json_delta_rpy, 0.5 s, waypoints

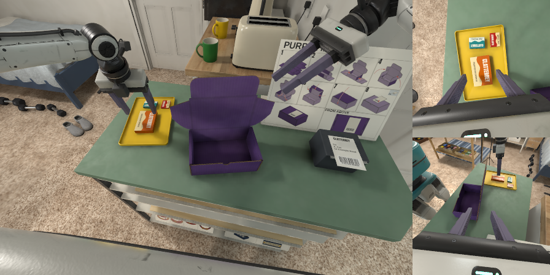R 573 -145 233, -21 67 -71, 97 24 -5, 55. L 562 308 83, 20 3 -98, 17 -99 1, 86. Base. Head 8 52. Camera 144 10 500, 61 8 -79, 13 -99 0

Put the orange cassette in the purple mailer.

{"right": {"position": {"x": 0.1, "y": -0.1, "z": -0.2}}, "left": {"position": {"x": 11.3, "y": 0.6, "z": -64.7}, "rotation": {"roll": 0.0, "pitch": 0.1, "yaw": -0.5}}, "base": {"forward": 0.2, "left": 0.0, "turn_left": 0.0}}
